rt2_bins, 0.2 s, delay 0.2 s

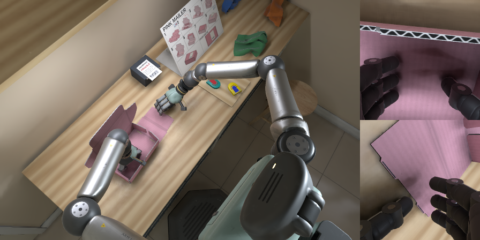R 610 -220 845, 23 62 -75, 24 71 66, 20, tips 0 -18 144, 23 20 147, 0 20 147, -23 20 147. L 542 76 840, 0 -1 -100, -17 99 -1, 50, tips 0 35 145, 23 -33 147, 0 -33 147, -23 -33 147. Base. Camera 214 185 1999, 23 -33 -91, -75 -66 5

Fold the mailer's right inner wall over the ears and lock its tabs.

0 128 130 128 128 128 128 197 128 127 128 128 128 128 128 128 128 128 128 128 128 128 128 128 128 128 159 128 128 128 128 128 128 128 128 128 128 128 128 128 128 128
